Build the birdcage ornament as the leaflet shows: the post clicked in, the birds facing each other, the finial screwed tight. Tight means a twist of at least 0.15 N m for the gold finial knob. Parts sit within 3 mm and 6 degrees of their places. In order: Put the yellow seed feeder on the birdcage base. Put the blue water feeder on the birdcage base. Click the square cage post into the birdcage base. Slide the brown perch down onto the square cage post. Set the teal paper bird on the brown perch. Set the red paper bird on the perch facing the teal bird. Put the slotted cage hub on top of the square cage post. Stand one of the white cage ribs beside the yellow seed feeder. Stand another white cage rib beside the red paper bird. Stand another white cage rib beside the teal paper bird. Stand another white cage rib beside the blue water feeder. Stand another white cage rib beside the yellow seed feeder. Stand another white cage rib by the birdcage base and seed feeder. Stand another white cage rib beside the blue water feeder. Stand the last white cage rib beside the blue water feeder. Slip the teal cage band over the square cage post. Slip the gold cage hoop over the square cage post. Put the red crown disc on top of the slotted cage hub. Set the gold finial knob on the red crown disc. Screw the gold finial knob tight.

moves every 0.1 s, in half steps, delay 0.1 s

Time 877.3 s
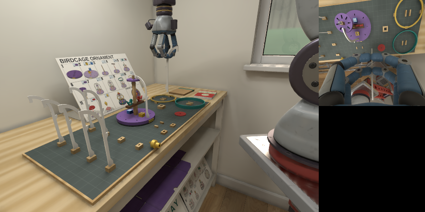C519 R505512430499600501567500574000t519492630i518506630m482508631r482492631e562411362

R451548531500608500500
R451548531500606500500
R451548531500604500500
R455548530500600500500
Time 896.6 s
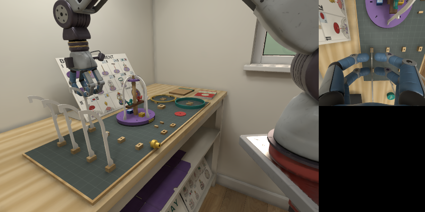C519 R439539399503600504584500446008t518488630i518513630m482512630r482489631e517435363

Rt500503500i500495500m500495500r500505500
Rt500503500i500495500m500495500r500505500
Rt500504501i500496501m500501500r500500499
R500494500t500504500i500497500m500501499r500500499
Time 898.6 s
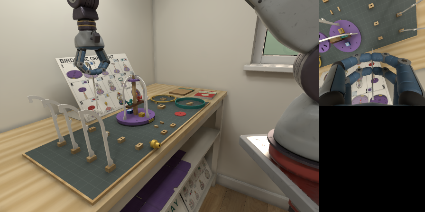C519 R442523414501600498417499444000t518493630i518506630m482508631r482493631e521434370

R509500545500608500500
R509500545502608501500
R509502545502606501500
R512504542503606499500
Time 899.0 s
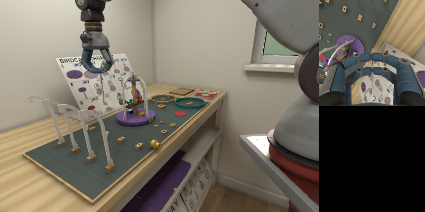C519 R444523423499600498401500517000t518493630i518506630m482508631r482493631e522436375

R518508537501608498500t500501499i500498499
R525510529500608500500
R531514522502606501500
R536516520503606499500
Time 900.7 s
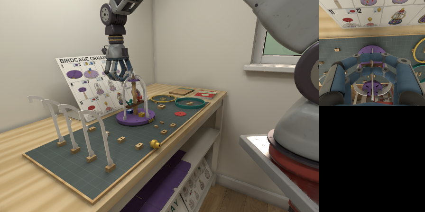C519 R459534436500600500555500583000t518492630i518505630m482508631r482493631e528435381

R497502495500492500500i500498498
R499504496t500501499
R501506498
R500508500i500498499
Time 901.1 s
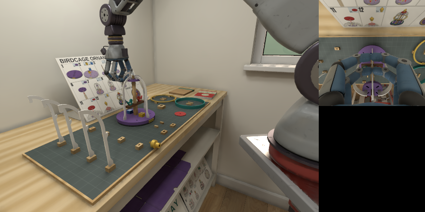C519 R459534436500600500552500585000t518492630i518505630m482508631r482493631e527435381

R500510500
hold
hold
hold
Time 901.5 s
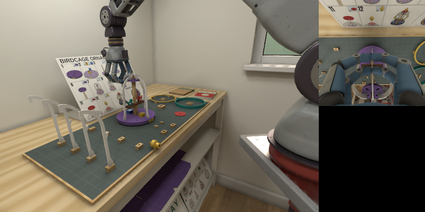C519 R459536436500600500552500585000t518492630i518505630m482508631r482493631e527435381

R498502499
R497504501500502500500t500502500i500497499
R497506501
R499506502
R500508500t500502499
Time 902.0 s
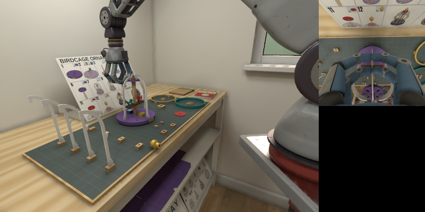C519 R459537436500600500553500585000t518493631i518505630m482508631r482493631e527436381

R500510500t500501499i500498499
hold
hold
hold
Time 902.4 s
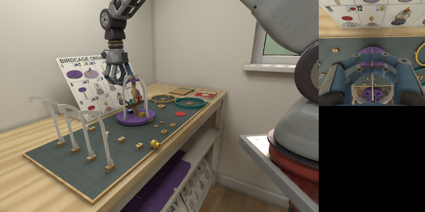C519 R459538436500600500553500585000t518492630i518505630m482508631r482493631e526436381

Rt500501499i500499499m500496498r500504498
Rt500497500i500503500m500500499r500499499
Rt500494500i500508500m500505499r500494499
Rt500493500i500509500m500507499r500492499
Rm500507500r500493500
Rm500504500
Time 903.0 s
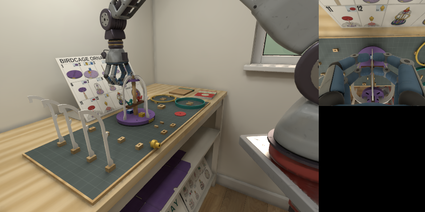C519 R459538436500600500553500585008t518487630i518511630m482512630r482489630e526436381

Rr500499500
hold
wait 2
R495492503
R490482505500498500500
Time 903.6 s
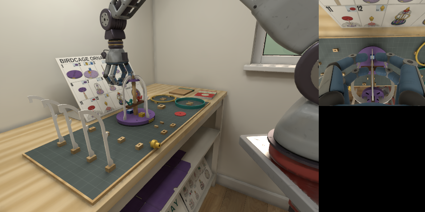C519 R459538436500600500553500585014t518485630i518515630m482515630r482485630e526436381

R484468505500492500500
R480460502500482500500
R486460485500460500500
R492468464500436500500
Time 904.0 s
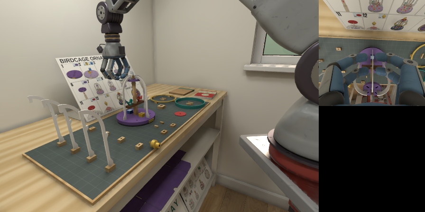C519 R455531437500600500545500589014t518485630i518515630m482515630r482485630e526437381

R503480442500414500500
R509492432499398502500
R513496424499392502500
R514498423499390502500
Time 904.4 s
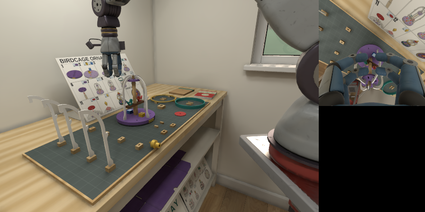C519 R456528425499600500483499599014t518485630i518515631m482515630r482485630e528431375

R514498423498390499500
R513498424498390499500
R513498424498390499500
R515496425497390501500
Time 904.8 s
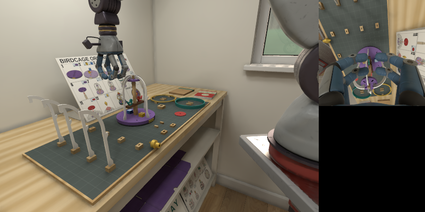C519 R459527409499600499418500558014t518485630i518515630m482515630r482485630e533424366

R514498423497390501500
R514498423498390499500
R513498424498390499500
R513498424498390499500
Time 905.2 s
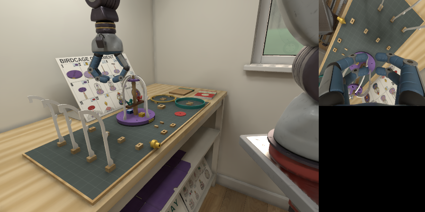C519 R462527393500600498401500483014t518485630i518515631m482515630r482485630e537419358

R513496424498392499500
R513498424499392497500
R513498424499390497500
R512500422499390497500
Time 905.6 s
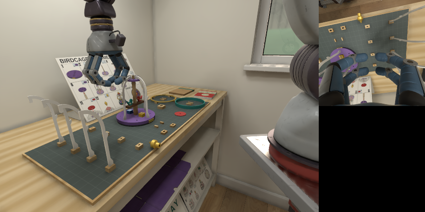C519 R465526375503600499450500413014t518485630i518515630m482515630r482485630e541415349

R514498423499390497500
R514498423499390497500
R513496424500390500500
R513498424500392500500
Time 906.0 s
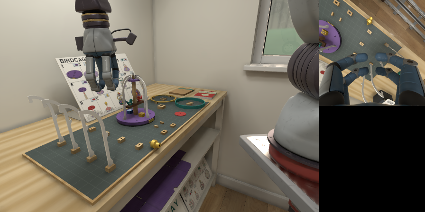C519 R468526361504600501517500401014t518485630i518515630m482515630r482485630e544413344

R514498429501400498500
R512498437501410498500
R508498454501432498500
R505498470500456500500
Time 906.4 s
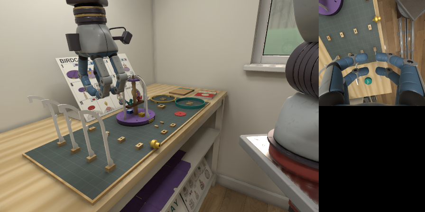C519 R470525347503600505576501435014t518485630i518515630m482515630r482485630e548411337

R502502486498480499500
hold
hold
R500500500500500500500
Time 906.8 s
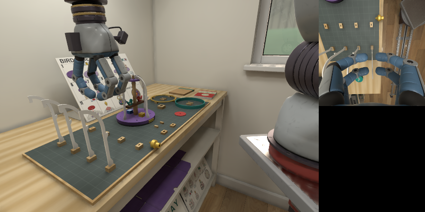C519 R471525344503600504584500446014t518485630i518515630m482515630r482485630e549411336

hold
R500508500
R500518500
R502534501
R502546501
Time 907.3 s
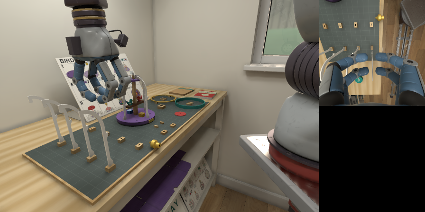C519 R471528344503600504584500446014t518485630i518515630m482515630r482485630e548411336

R500550500
R500544500t500502500i500498500m500499500r500502500
R500532500t500505500i500495500m500496500r500505500
R500518500t500505500
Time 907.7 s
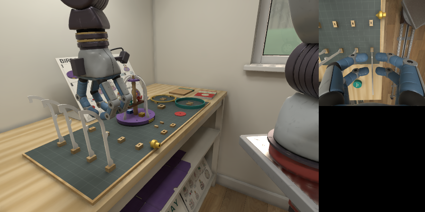C519 R471537344503600504584500446012t518486630i518514630m482515630r482486630e542413337

R500508500t500504500i500495500m500496500r500505500
Rt500503500i500495500m500496500r500505500
Rt500503500i500495500m500496500r500505500
Rt500503500i500495500m500496500r500505500
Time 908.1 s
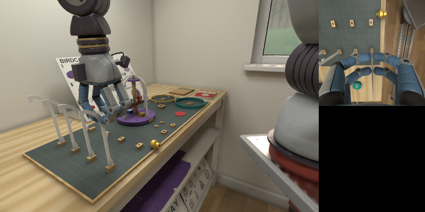C519 R471539344503600504584500446001t518491630i518508631m482510630r482492631e541414337

Rt500504500m500500501r500501500
R500494500t500499500i500499499m500499500r500501499
R500488500t500501499i500497498m500497498r500504498
R504476508
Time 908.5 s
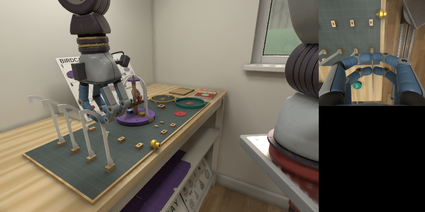C519 R471538344503600504584500446000t518492631i518506631m482510631r482493631e541414337

R507466517500504500500t500505497i500492495m500491495r500509495
R516450534500508500500t500502499i500496498m500496498r500504498
R526440552500514500500
R537432570500518500500
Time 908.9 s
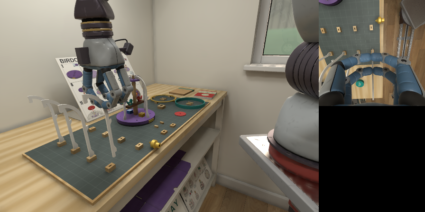C519 R473530349503600504582500442000t518493630i518505630m482509630r482494631e546412337

R541430582500520500500
R542428587500520500500
R542428587500522500500
R544426587500522500500t500501499i500498498
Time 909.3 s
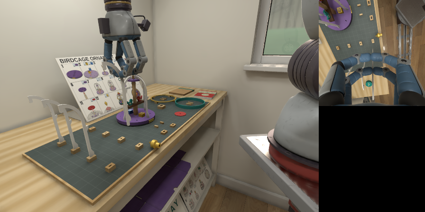C519 R482515366503600503573500431000t518493630i518505630m482509630r482494631e559408341

R544426587500522500500
R541430588500522500500
R541436590500522500500
R540446594499522502500
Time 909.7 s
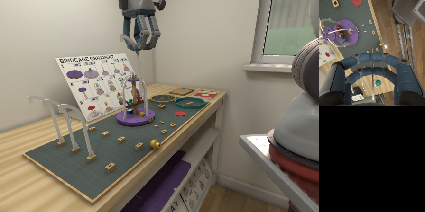C519 R490500385502600502561500421000t518492630i518505630m482509630r482494631e568406342

R538462600500520500500
R532486604500520500500
R525510602500522500500
R514538590500522500500
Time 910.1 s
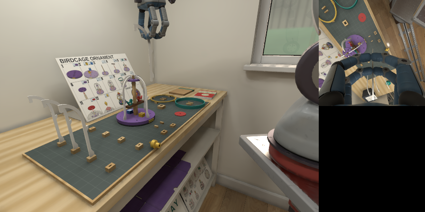C519 R498494405501600501548500412000t518492630i518505630m482509630r482494631e569406346

R503564576500522500500
R493586561502522501500
R486602552501522503500i500498499
R482608545501520503500
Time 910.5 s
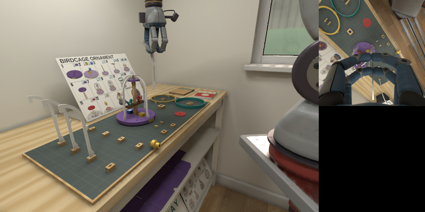C519 R498508420501600500534500406000t518492630i518505630m482509630r482494631e561409357

R483604541501520503500
R486590531502516501500
R490572524502512501500
R494546513
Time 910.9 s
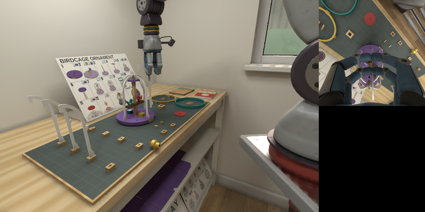C519 R495529428500600500521500402000t518492630i518505630m482509630r482494631e552416369

R498526506
hold
hold
hold
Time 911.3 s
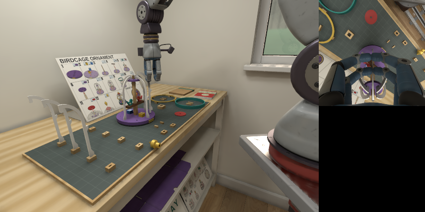C519 R494534430500600500520500402000t518492630i518505630m482509630r482494631e549418372

hold
R497502503500498500500
R496502505500494500500
R498504506
R499504502
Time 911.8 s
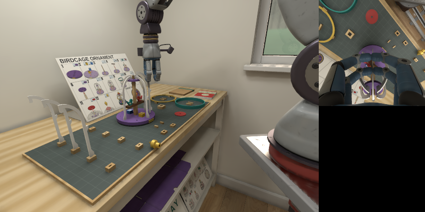C519 R494534430500600501522501402000t518492630i518505630m482509630r482494631e549419372

R500508500
R500510500
hold
hold
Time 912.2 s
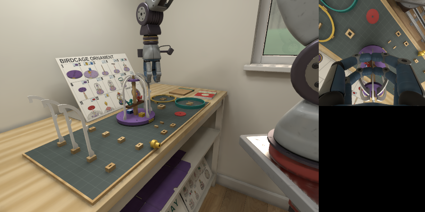C519 R494536430500600500522500403000t518492630i518505630m482509630r482494631e548419373

hold
hold
R500502500500498500500
R502504501500496500500
R503506499
